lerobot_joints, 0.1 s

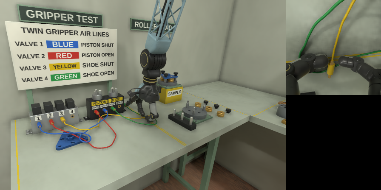R joints 25 65 -4 93 10 15 -1, 689 -347 9, 10 -8 -99, 81 -57 13, 17, tips 0 -21 158, 30 125 157, 0 19 160, -30 124 157. Torso joints 741. Camera 418 326 369, 37 -87 -33, -91 -41 5
{"j1.pos": 25.5, "j2.pos": 64.9, "j3.pos": -4.2, "j4.pos": 93.2, "j5.pos": 10.1, "j6.pos": 14.9, "j7.pos": -1.5, "grip.pos": 11, "thumb_x.pos": 0.0, "thumb_y.pos": -21.3, "thumb_z.pos": 157.7, "index_x.pos": 30.3, "index_y.pos": 124.8, "index_z.pos": 156.9, "middle_x.pos": 0.0, "middle_y.pos": 19.4, "middle_z.pos": 160.1, "ring_x.pos": -30.3, "ring_y.pos": 123.8, "ring_z.pos": 157.5, "t1.pos": 741.1}

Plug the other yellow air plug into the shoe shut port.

{"j1.pos": 25.7, "j2.pos": 64.9, "j3.pos": -4.1, "j4.pos": 93.2, "j5.pos": 10.0, "j6.pos": 14.8, "j7.pos": -1.6, "grip.pos": 14, "thumb_x.pos": 0.0, "thumb_y.pos": -24.3, "thumb_z.pos": 157.7, "index_x.pos": 30.3, "index_y.pos": 124.2, "index_z.pos": 157.2, "middle_x.pos": 0.0, "middle_y.pos": 22.4, "middle_z.pos": 160.1, "ring_x.pos": -30.3, "ring_y.pos": 124.7, "ring_z.pos": 156.6, "t1.pos": 741.1}
